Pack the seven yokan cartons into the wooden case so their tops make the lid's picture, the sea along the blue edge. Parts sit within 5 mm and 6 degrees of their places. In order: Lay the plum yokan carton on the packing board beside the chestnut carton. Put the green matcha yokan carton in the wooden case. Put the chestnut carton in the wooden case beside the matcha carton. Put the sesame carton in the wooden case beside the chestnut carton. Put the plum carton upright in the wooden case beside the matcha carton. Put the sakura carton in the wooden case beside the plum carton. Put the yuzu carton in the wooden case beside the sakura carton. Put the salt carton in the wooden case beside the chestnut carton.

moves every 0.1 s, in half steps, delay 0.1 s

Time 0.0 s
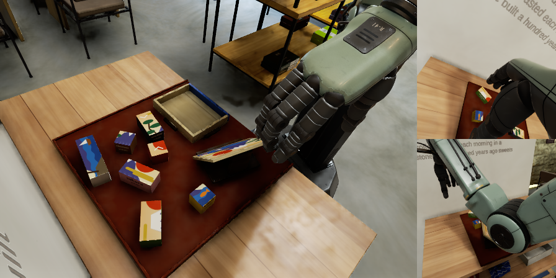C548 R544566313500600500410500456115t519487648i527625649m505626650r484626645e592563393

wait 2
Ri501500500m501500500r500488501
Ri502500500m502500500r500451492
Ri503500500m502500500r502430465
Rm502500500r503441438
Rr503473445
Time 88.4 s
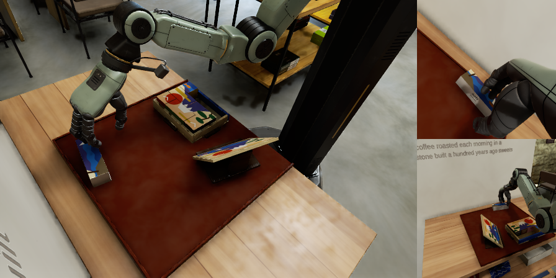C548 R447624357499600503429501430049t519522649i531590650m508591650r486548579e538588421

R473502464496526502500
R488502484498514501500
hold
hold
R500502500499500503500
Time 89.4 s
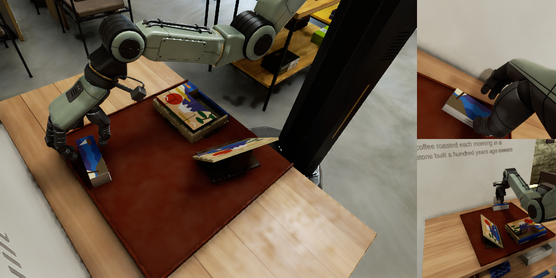C548 R440625348500600500415500447049t519522649i531590650m508591650r486548579e534582414

R500540500
R500532500
R500518500500500500500
hold
hold
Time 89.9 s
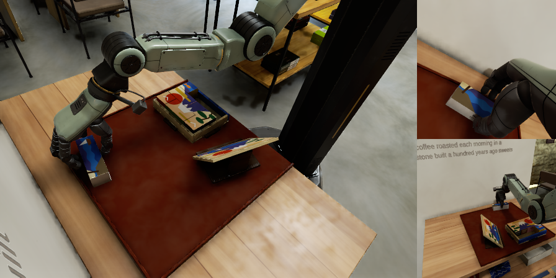C548 R440633348500600500415500447049t519522649i531590650m508591650r486548579e535583415

Rt500502500i500498500m500498500
Rt500505500i500494500m500495500
Rt500505500m500495500
Rt500501500i500494500m500495500
Rt500499500i500494500m500495500
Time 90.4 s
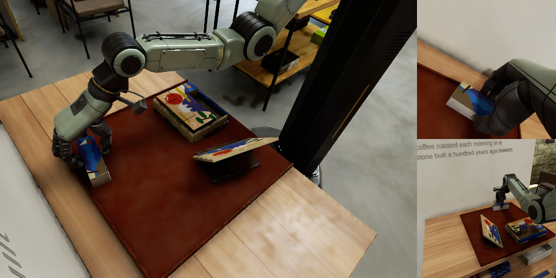C548 R440633348500600500415500447041t519525649i531585650m508586650r486548579e535583415

Ri500499500m500495500
Rt500504499i499498499m500499499
Rt501509499i499497499m500499499r500500498
Rt501513498i499495499m500497499r500500496
Rt501513498i499494499m500496499
R500494500i499493499m500495499r500500496
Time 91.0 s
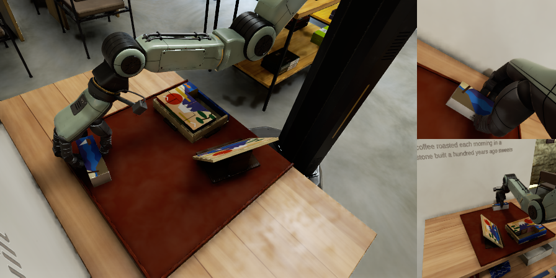C548 R440633348500600500415500447038t519526649i531583650m508584650r486548576e535583415

R501474502r500500497
R504450505r500500497
R519436515500498500500m499495498r500501497
R539438530
R559462547500496500500r500501497
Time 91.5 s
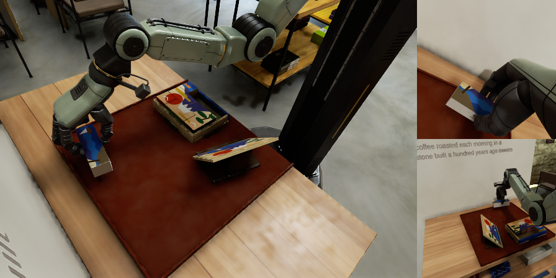C548 R443622351500600500415499447038t519526649i531583650m508583650r486549571e536584416

R574484560501494497500
R587496569501494497500r500501498
R594498574502492499500
R598502577501492497500r500502499
R598500577501492497500
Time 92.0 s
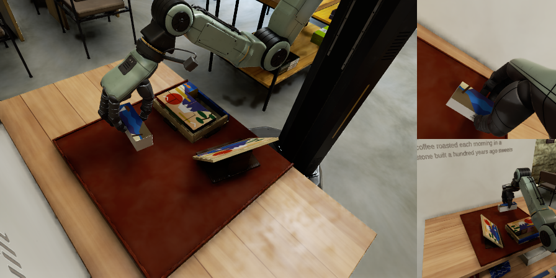C548 R466619368499600500418499442038t519526649i530583650m508583650r486550569e552598428

R599500579501492497500
R599500579501492497500
R598500577503492496500
R598500577503492496500
R594502574501492497500
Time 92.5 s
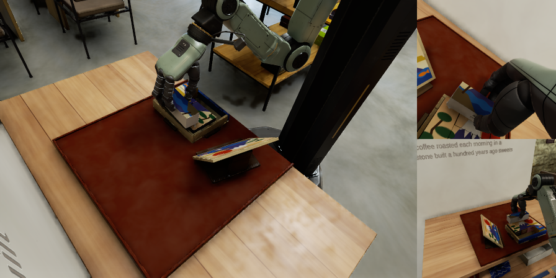C548 R495619392499600499423499436038t519526649i530583650m508583650r486552568e581609447

R587502569501494497500
R568502552501496497500
R543502533501496497500
R521504516
R507502505
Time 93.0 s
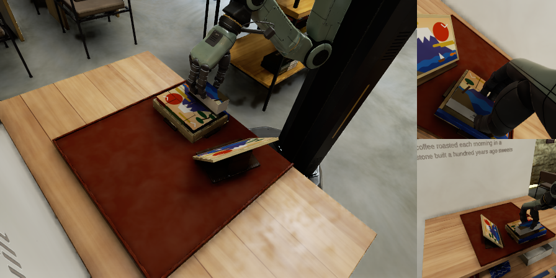C548 R511619404500600499426499433038t519526649i530583650m508583650r486552568e597609454

hold
hold
R500508500
R498516501
R496516500
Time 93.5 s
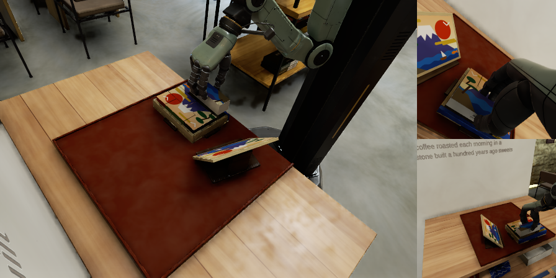C548 R511621404500600500426500433038t519526649i530583650m508583650r486552568e598609454

R494514501t500512498r500500499
R496514500
R498514501
R500516500
R502516499
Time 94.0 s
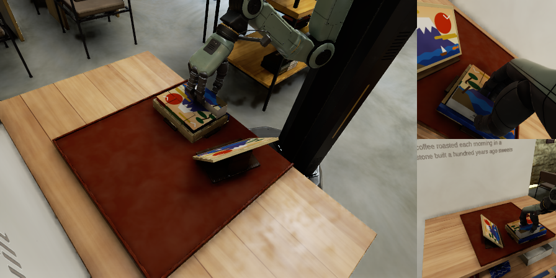C548 R510626404501600500426500433038t519526649i530583650m508583650r486552567e600609455

R503510501
hold
hold
hold
R500500500t500506499i500497499m500498499
Rt501500500i500499500m500499500
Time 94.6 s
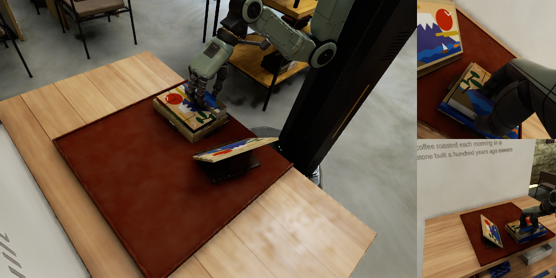C548 R510628404500600500426500433038t519526649i530583650m508583650r486552567e601609456

Rt500499500i500501500m500501500
R500492500
R500472500t500499500i500502500m500502500r500499501
R497450504500502500500t500496500i500507500m500505500r500498506
R486434522500510500500t500493500i500509500m500508500
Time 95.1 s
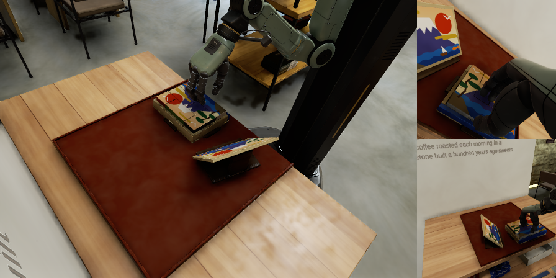C548 R510622405500600499425500433043t519524649i531586650m508586650r486550569e598609454

R474428546500520500500i500508500m500508500r500499506
R462436568500528500500r500499507
R456452577502532499500t501499500r500499506
R461466566502528499500
R473478545502520499500
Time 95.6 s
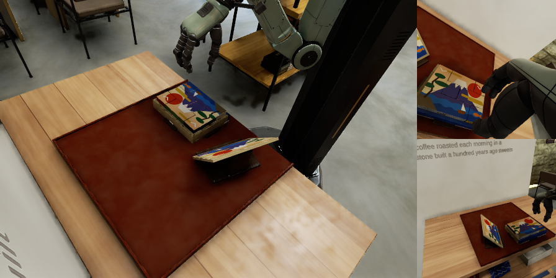C548 R501606421500600499412499453057t519518649i531594650m508594650r486549579e586609451

R486488522r500500501
hold
R500500500
hold
hold
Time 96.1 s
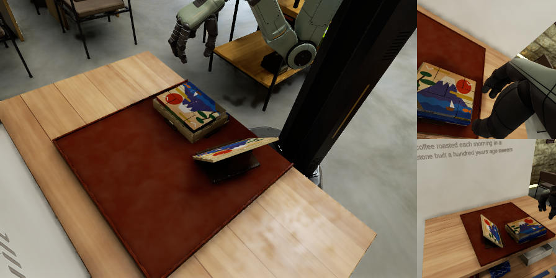C548 R499605424500600500410500457057t520518649i531594650m508594650r486548580e584609451

hold
hold
hold
hold
hold
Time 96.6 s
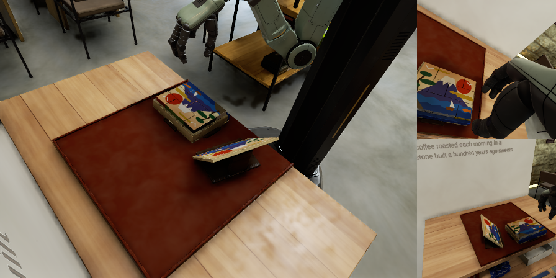C548 R499605424500600500410500457057t520518649i531594650m508594650r486549580e584609451

hold
hold
hold
hold
hold
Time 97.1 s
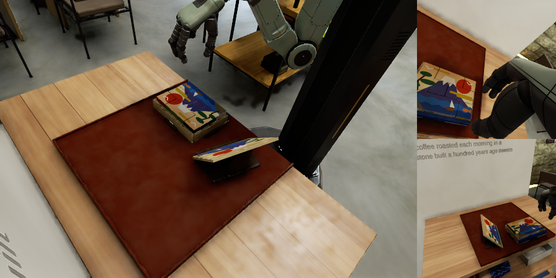C548 R499605424500600500410500457057t520518649i531594650m508594650r486548580e584609451

done
